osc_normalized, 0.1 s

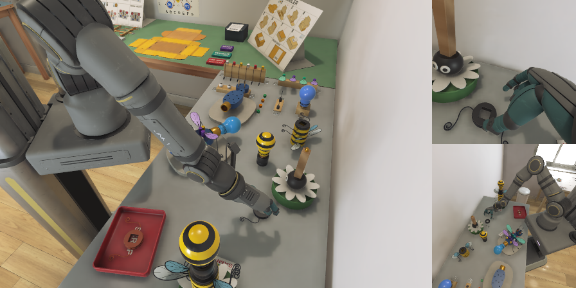R 447 -257 60, 34 28 -90, 65 -76 0, 40, tips 12 3 105, 12 75 105, 5 37 62. Base. Camera 286 -567 594, 11 71 -70, 99 -16 -2

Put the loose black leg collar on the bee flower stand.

[0.005, 0.004, 0.000, 0.001, 0.000, 0.004, -0.01, 0.000, 0.000, 0.000, 0.000, 0.000, 0.000, 0.000, 0.000, 0.000, 0.000, 0.000, 0.000]
